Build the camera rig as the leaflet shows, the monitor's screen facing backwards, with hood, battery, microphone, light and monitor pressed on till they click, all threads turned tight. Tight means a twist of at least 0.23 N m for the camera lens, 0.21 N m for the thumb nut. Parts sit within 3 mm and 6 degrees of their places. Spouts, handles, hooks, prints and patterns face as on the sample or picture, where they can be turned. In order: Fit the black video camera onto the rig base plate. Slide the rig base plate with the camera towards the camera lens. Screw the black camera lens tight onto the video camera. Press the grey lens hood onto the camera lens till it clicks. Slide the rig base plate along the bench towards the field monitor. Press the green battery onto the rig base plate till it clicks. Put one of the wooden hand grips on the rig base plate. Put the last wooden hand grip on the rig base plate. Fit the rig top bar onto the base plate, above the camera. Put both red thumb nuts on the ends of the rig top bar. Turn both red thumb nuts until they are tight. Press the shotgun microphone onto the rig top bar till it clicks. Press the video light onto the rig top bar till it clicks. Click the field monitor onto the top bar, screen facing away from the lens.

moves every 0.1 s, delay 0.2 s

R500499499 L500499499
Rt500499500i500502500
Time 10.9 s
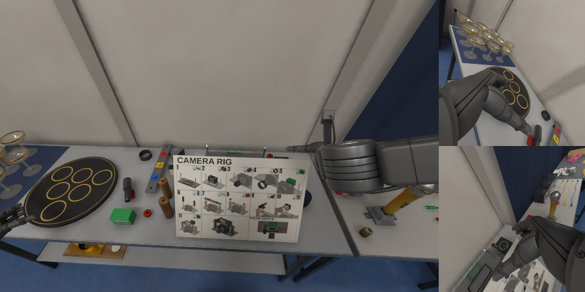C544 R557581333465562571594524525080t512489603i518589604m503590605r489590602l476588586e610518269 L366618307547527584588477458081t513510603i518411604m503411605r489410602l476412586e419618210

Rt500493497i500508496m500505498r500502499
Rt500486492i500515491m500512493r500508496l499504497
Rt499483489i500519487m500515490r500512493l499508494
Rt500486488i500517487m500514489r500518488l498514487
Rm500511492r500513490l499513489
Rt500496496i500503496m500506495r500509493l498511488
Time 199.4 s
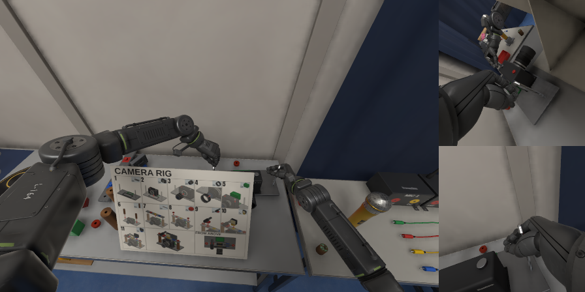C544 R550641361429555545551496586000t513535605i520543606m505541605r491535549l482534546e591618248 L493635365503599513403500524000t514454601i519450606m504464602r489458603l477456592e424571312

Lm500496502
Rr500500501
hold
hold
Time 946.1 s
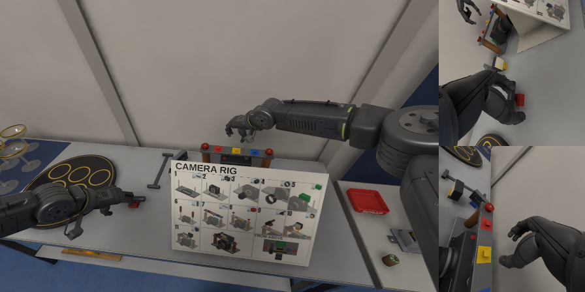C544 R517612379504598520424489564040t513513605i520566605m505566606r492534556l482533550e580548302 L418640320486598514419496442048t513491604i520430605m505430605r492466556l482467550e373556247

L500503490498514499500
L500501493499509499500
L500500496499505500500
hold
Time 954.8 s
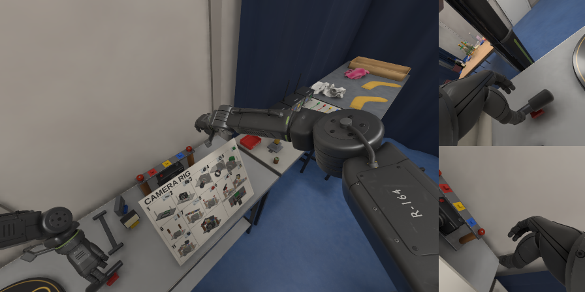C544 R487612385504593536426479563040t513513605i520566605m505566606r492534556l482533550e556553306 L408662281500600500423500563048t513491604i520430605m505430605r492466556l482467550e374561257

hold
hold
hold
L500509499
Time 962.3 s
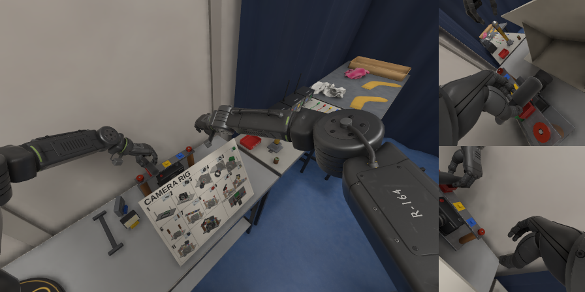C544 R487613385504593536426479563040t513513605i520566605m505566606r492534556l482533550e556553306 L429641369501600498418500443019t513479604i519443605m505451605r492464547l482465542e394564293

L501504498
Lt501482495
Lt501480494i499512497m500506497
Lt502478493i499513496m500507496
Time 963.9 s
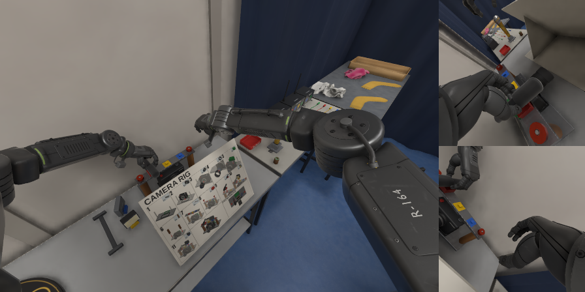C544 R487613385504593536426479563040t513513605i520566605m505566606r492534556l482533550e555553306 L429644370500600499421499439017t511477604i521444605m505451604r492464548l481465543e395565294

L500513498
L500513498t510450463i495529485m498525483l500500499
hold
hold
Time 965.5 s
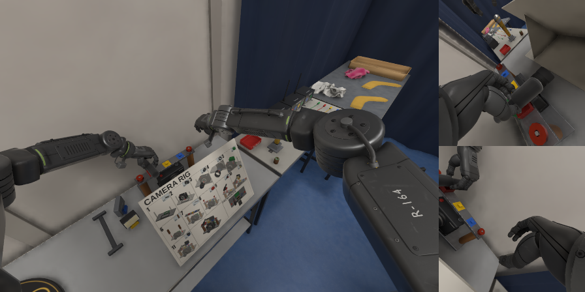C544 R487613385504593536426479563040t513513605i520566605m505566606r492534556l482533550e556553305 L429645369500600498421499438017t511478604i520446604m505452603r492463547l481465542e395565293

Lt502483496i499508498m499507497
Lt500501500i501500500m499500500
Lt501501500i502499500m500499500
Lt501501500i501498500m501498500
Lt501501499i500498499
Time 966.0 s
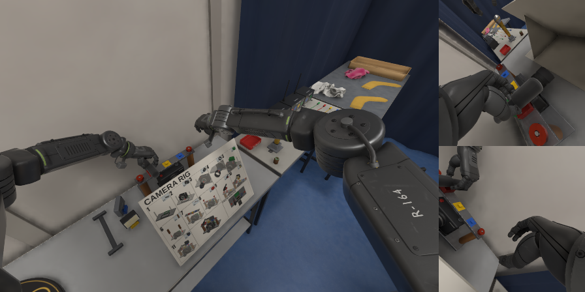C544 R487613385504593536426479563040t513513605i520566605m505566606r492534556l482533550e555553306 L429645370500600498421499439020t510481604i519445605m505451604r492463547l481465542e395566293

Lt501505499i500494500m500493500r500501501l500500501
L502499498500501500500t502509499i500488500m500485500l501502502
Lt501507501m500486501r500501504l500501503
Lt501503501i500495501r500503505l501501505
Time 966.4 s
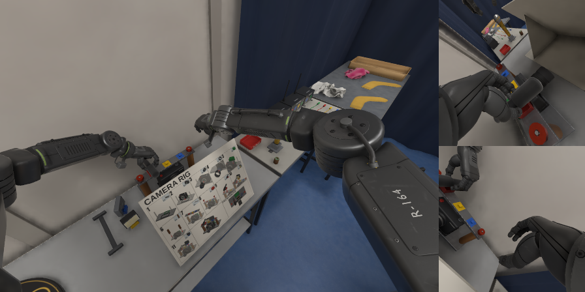C544 R487613385504593536426479563040t513513605i520566605m505566606r492534556l482533550e556553306 L429645369500600498421499439028t511484604i520440605m506446604r492464547l481465543e395566293

L501499499t500499501i500500501r500501506
Li500503500r500501504
Li500502500l500501502
Lr500500502l500500501e500511497
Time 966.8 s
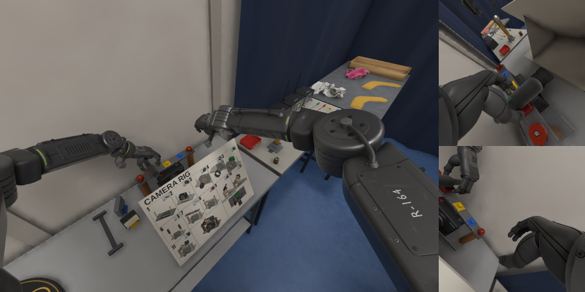C544 R487613385504593536426479563040t513513605i520566605m505566606r492534556l482533550e555553306 L429645369500600498421499439042t512488605i520433606m506434605r492466553l482467548e395566294

Ll500500501e499518494
Le499522492
Le500523492
Le501523493
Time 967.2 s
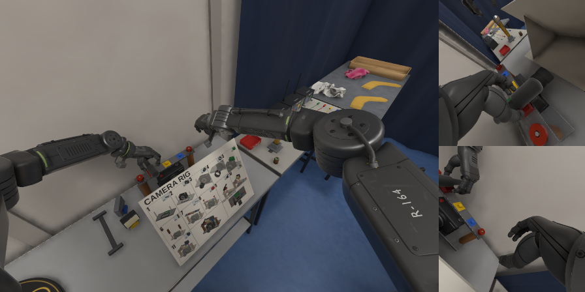C544 R487613385504593536426479563040t513513605i520566605m505566606r492534556l482533550e555553306 L430645369500600498421499439041t512487605i520434606m506434605r492466555l482467549e394570292

Le502523492
hold
hold
hold
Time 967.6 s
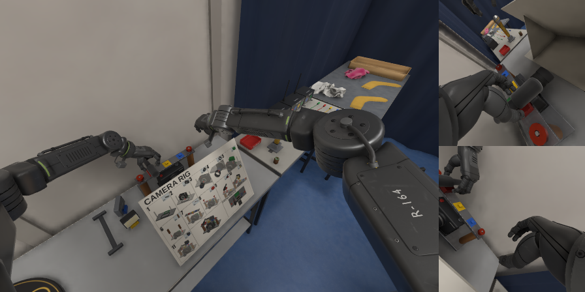C544 R487612385504593536426479563040t513513605i520566605m505566606r492534556l482533550e556553306 L429644370500600498421499439041t512487605i520434606m506434605r492466556l482467549e394576289

hold
hold
hold
L501486499
L500473497t500503500i500497500m500497500
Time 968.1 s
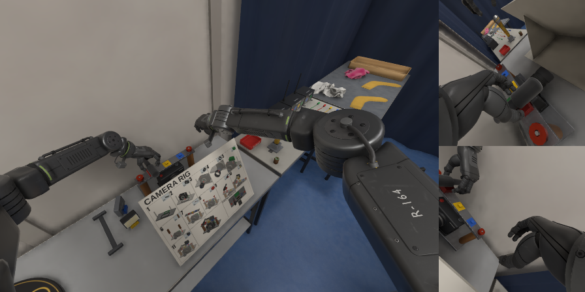C544 R487613385504593536426479563040t513513605i520566605m505566606r492534556l482533550e555553306 L429645369500600498421499439041t512487605i520434606m506434605r492466556l482467549e394577289

L495465487502499497500t500508500i500492500m500492500
L488467474505497493500t500513500i500487500m500487500
L479481458507495490500t500515500i500485500m500485500
L472496445508494489500
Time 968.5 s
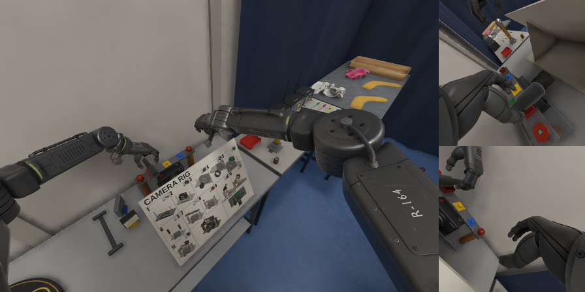C544 R487613385504593536426479563040t513513605i520566605m505566606r492534556l482533550e555553306 L428636367503600500421502438055t512495605i520426606m506427605r492466556l482467549e389573284

L471515439505493493500
L474528439501492498500
L478538442498491503500
L481543445495491506500
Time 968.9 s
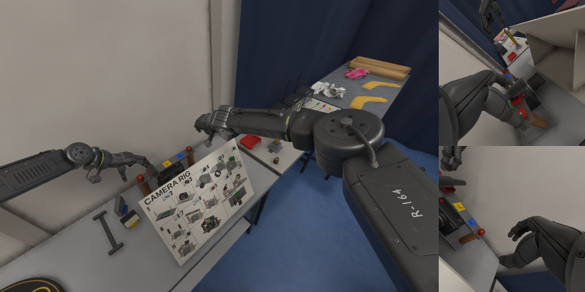C544 R487612385504593536426479563040t513513605i520566605m505566606r492534556l482533550e556553306 L420638350511599507427513433077t512505605i520416606m506416605r492466556l482467549e379568268

L484546449494491508500
L486545455494492508500
L490539466495495506500
L494531478497497504500
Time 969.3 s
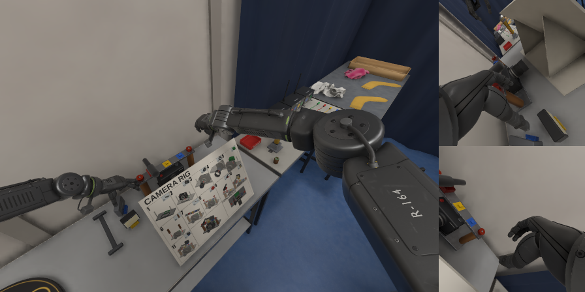C544 R487613385504593536426479563040t513513605i520566605m505566606r492534556l482533550e556553306 L413653334503600503433504426077t512505605i520416606m506416605r492466556l482467549e376565260

L498521488
L500512494499499501500
L501505497
hold
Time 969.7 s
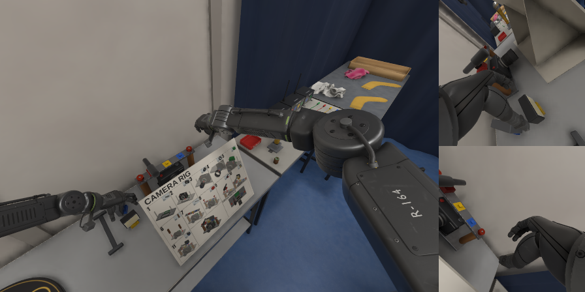C544 R487613385504593536426479563040t513513605i520566605m505566606r492534556l482533550e556553306 L412661328500600500435500424077t512505605i520416606m506416605r492466556l482467549e376567260

hold
hold
L500509499
L499519499500499500500
L499528498
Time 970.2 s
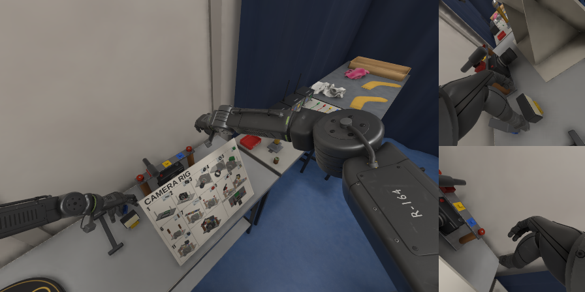C544 R487613385504593536426479563040t513513605i520566605m505566606r492534556l482533550e556553306 L411662328500600500435500424077t512505605i520416606m506416605r492466556l482467549e376568261

L500531498t501498500i500502500m500503500
L500529498t501496500i500504500m500505500
L501524498m500505501
L501515499t500496499i500503499m500504500
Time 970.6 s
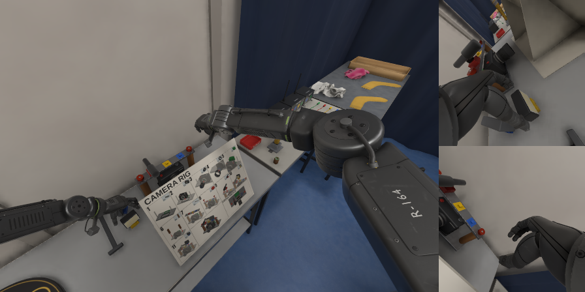C544 R487613385504593536426479563040t513513605i520566605m505566606r492534556l482533550e556553306 L411670328500600499436500423074t512504605i520417606m506418605r492466556l482467549e378574262

Lt500499500i500499500m500501500
Lt500491501i500504501m500506500r500500499
L501500499t500496500i500505500m500503500r499500500
Li500503500m500505500r499500500
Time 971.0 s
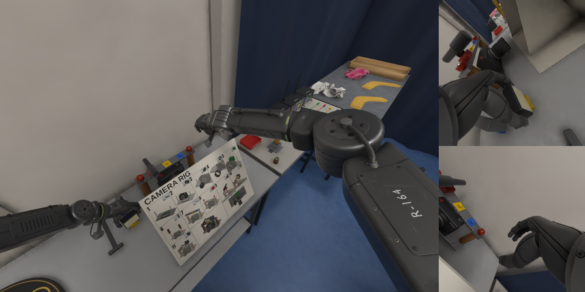C544 R487613385504593536426479563040t513513605i520566605m505566606r492534556l482533550e556553306 L411676328500600500436500423066t513500605i520420605m506422605r492466556l482467549e380578263

Lt500504499i500501499m499500500
Li500503500r501500500
Lm500499500
Li500505500l501500501
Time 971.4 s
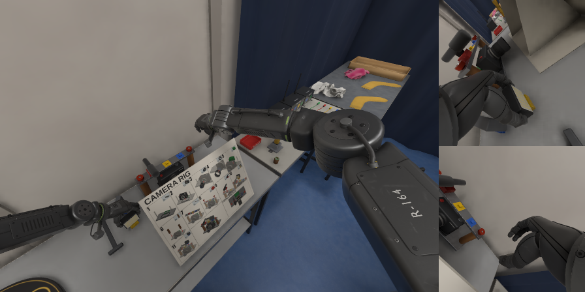C544 R487613385504593536426479563040t513513605i520566605m505566606r492534556l482533550e556553306 L411676328500600500436500423061t513499604i520426605m505425605r492466555l482467549e380578263

hold
Li500504500
Lt500492501i500501500m500503500
Lt500483500i500505500m500507499r500500498l500500498
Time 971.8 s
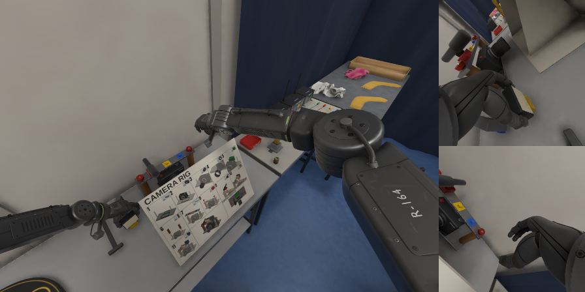C544 R487613385504593536426479563040t513513605i520566605m505566606r492534556l482533550e556553306 L411676328500600500436500423060t513500604i520429605m505425605r492466555l483467550e380578263

Lt501475498i499510499m500511498
Lt501477498i499513499m500510498r500500497
Lt502477497i499515498m500511498l500500498
Lr500500498
Lr499500498l501500498
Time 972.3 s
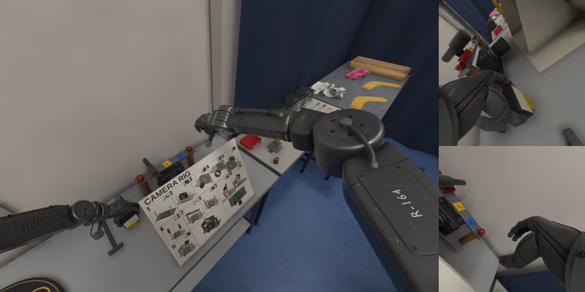C544 R487613385504593536426479563040t513513605i520566605m505566606r492534556l482533550e556553306 L411676328500600500436500423055t513496604i520429605m506428605r492466552l482467547e380578263

Lt502476498r499500498l501499498
hold
Lr500500498l500500498
hold
L501497499
L501486500m499510499r500499498l500499499
L503471502
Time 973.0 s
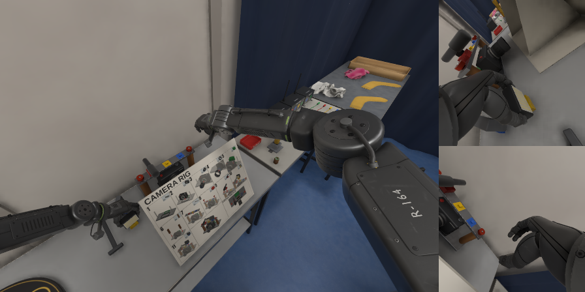C544 R487613385504593536426479563040t513513605i520566605m505566606r492534556l482533550e556553306 L411676328500600500436500423055t513496604i520429605m506429605r492466549l482467544e380578263

L508455508499499500500
L515444516497499499500
L521438523496499499500
L525436528495498500500
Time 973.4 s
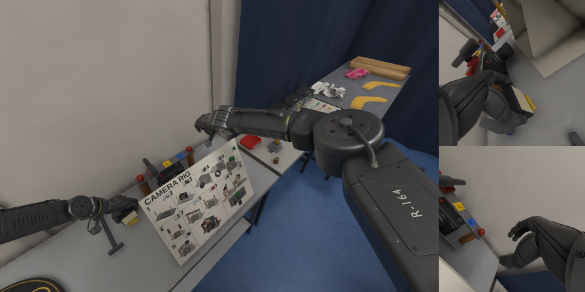C544 R487613385504593536426479563040t513513605i520566605m505566606r492534556l482533550e556553306 L413665330500600499436499423055t513496604i520429605m505429605r492465547l482466544e378571263

L526436531494498500500e502488513
L527436533494498500500e505493518
L528437535495499499500e508495524
L529439536495499499500
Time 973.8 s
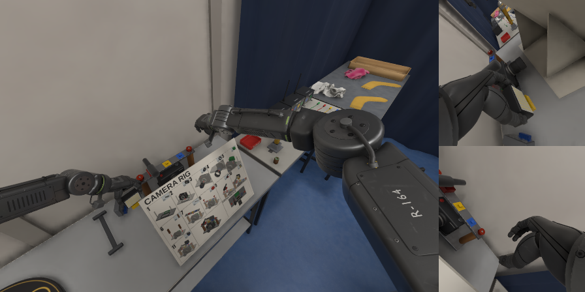C544 R487613385504593536426479563040t513513605i520566605m505566606r492534556l482533550e556553306 L420645340501600493438495422055t513496604i520429605m505429605r492465547l482466544e378566265

L530442540
L530448545498500499500
L531462553501503500500
L530479558503505500500
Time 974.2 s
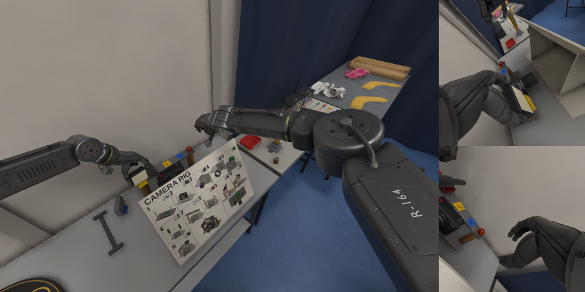C544 R487613385504593536426479563040t513513605i520566605m505566606r492534556l482533550e556553306 L429627353502599488438492422055t513496604i520429605m505429605r492465547l482466544e382566275

L529500560506507501500
L527517557509509502500
L522529547509509502500
L516536534508507502500
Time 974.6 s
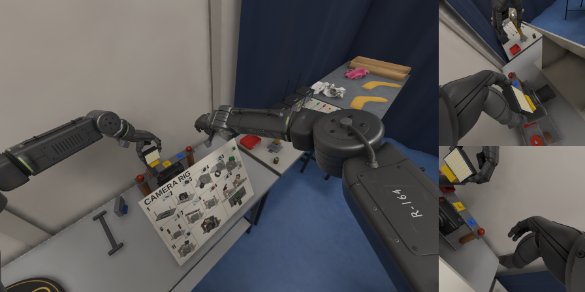C544 R487613385504593536426479563040t513513605i520566605m505566606r492534556l482533550e555553306 L439625374500600493432495427055t513496604i520429605m505429605r492465547l482466544e393570290

L510536520
L505532510504502501500
L502522503e511509506
L501513500
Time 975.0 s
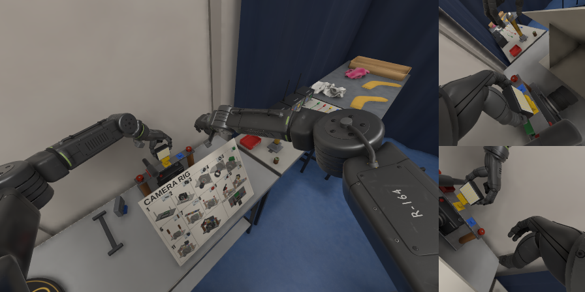C544 R487613385504593536426479563040t513513605i520566605m505566606r492534556l482533550e555553306 L442634381499600498428498430055t513496604i520429605m505429605r492465547l482466544e402577297

hold
hold
hold
hold
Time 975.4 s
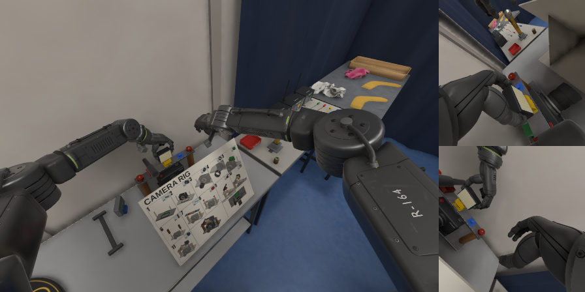C544 R487612385504593536426479563040t513513605i520566605m505566606r492534556l482533550e555553306 L442638382499600499428499430055t513496604i520429605m505429605r492465547l482466544e403578297

L500501498502501501500
L500503498503501501500
L500506498503501501500
L500507498503501501500
L500507498
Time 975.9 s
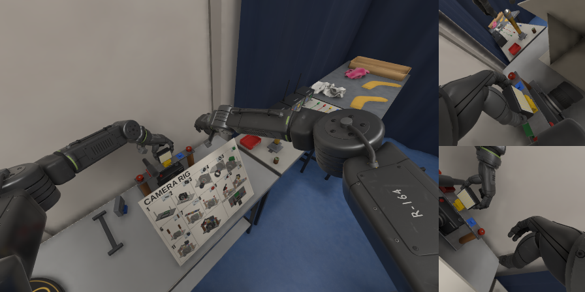C544 R487612385504593536426479563040t513513605i520566605m505566606r492534556l482533550e555553306 L442639382498600501428500431055t513496604i520429605m505429605r492465547l482466544e403578297

L501506498
L501505498
hold
hold
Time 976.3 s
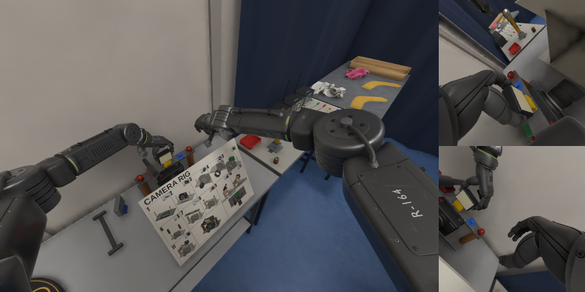C544 R487612385504593536426478563040t513513605i520566605m505566606r492534556l482533550e555553306 L442641382498600504427501431055t513496604i520429605m505429605r492465547l482466544e403579297

hold
L501504499t503469495i498516498m500512497r500499500l500499499
L501505498t505451485i498526495m500522494
L501508498t507441475i497532492m499527491
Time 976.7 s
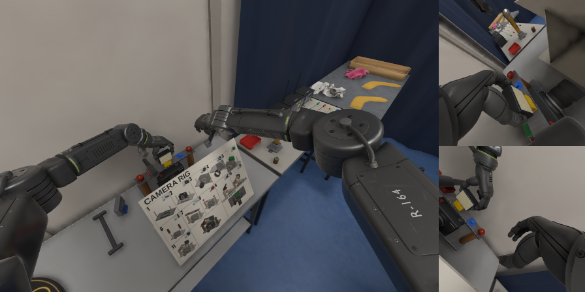C544 R487612385504593536426479563040t513513605i520566605m505566606r492534556l482533550e555553306 L442641382498600504427501431054t513496604i520430605m505429605r492465547l482465543e403579297

L501510498t507441474i497533491m499527491
L500513499t507441472i497535490m499529490r500499500
L500514499i499535490
L500516499t506441472i500533491
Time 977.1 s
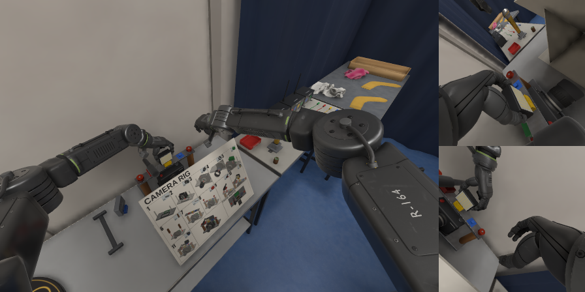C544 R487612385504593536426478563040t513513605i520566605m505566606r492534556l482533550e555553307 L441642383498600504427501431053t514495604i517429605m504430605r492464547l482465543e403580298

L500518499
hold
hold
hold
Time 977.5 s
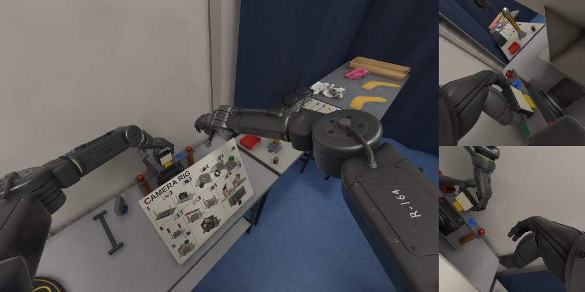C544 R487612386504593536426478563040t513513605i520566605m505566606r492534556l482533550e555553307 L441643383498600504427501431053t514495604i518430605m505430604r492464547l482465543e404581299

hold
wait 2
L501507498
L501500499
L500498499
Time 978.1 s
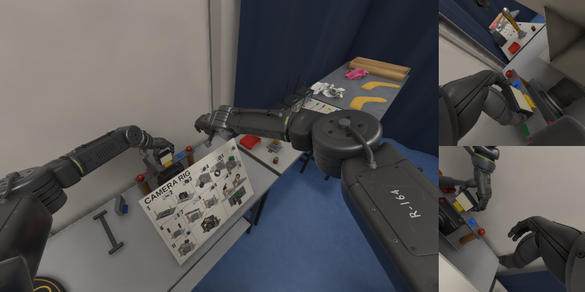C544 R487612386504593536426478563040t513513605i520566605m505566606r492534556l482533550e555553308 L441643383498600504428501431053t514495604i518430605m505430604r492464547l482465543e404581299

L500496498
L501496498
hold
hold
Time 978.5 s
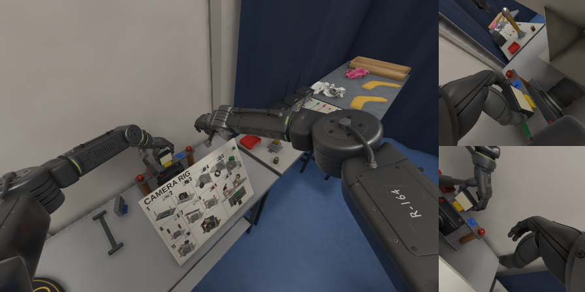C544 R487613385504593536426479564040t513513605i520566605m505566606r492534556l482533550e555553306 L441642382498600503427500431053t515495604i518430605m505430605r492464547l482465543e404580297

hold
hold
hold
L501498498
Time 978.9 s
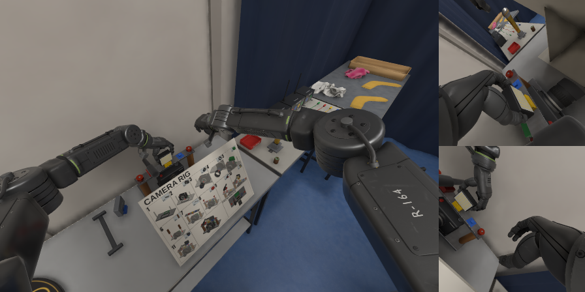C544 R487612385504593536426479563040t513513605i520566605m505566606r492534556l482533550e556553306 L442642382498600503427501431053t515495604i518429605m505430605r492464547l482465543e404580296

L501500498t503451484i500526495m500523493
Lt500482499i500509500m500508499
L501501498500501500500t500501500i499500500m500499500
Lt500501500i499499500
Lt500501500i499499500m500499500
L501500498t500501500i500498500m500498500
Lt500505500i500495500m500495500r500501501l500501501
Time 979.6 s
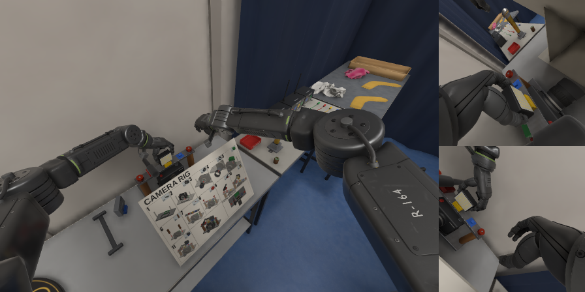C544 R487612385504593536426479563040t513513605i520566605m505566606r492534556l482533550e555553306 L441643382498600503427501432058t515498604i518427605m505428605r492464547l482465543e404580297

Lt499508500i501489500m500489500r500501504l500500502
Lr500501503l500501503
Lt499503500i501495500r500502504l501503503
L501496499t499500500r500502503l501502504
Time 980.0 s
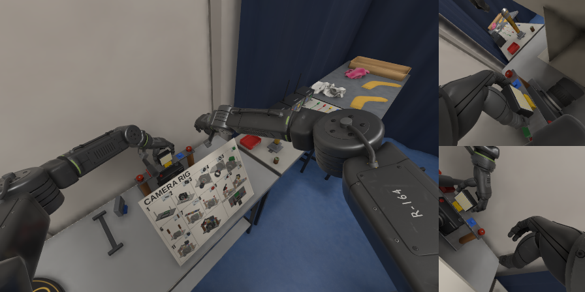C544 R487612385504593536426479563040t513513605i520566605m505566606r492534556l482533550e555553306 L442643382498600503427501432073t514504604i518419605m505420605r492465550l481465544e404580297

L501485498i501501500l500500503
L498474495501501500500t499495500i501504500m500504500r500500503l500500503
L486472482504504498500t500490500i501509500m500509500
L471477469507508495500t500487500i500512500m500512500e463489468
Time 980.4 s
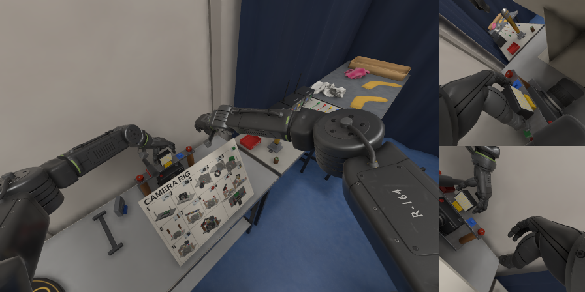C544 R487612385504593536426479563040t513513605i520566605m505566606r492534556l482533550e555553306 L442641382498600503427501432076t513505604i519417605m505416605r492467553l482467548e402579296

L458486456510511493500t500488500i500507500m500512500
L450494448512514492500t500494501i500503501m500504500
L446503444511514494500t501477498i499512501m500513499r500499498l500499499
L444510444510515497500t502472494i499517499m501522497r500500498l501500498
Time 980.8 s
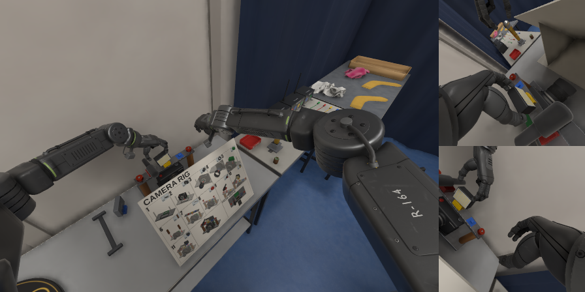C544 R487613385504593536426479563040t513513605i520566605m505566606r492534556l482533550e555553306 L433633373504599512422510439055t513492604i520425605m504424605r492467555l482467550e389576283

L448516449507514501500t502472492i499517498m500518497r500500497l501500498
L451525453504515505500t499512501i501500499m501500501r500500502l500500501
L453534457499515509500r500500502
L455540461496515511500
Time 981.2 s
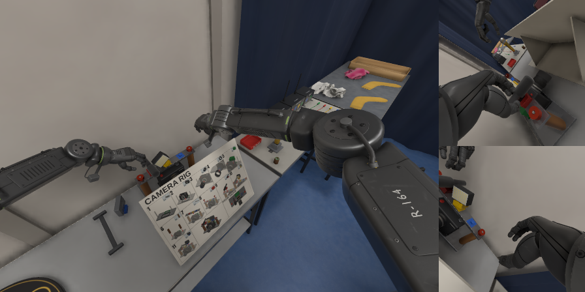C544 R487612385504593536426479563040t513513605i520566605m505566606r492534556l482533550e556553306 L417637357510597521413518453010t515464599i519441605m505441603r492466553l483467548e381573269

L458544465494514512500
L463544471494512511500
L474539479496509508500
L484530487497506506500
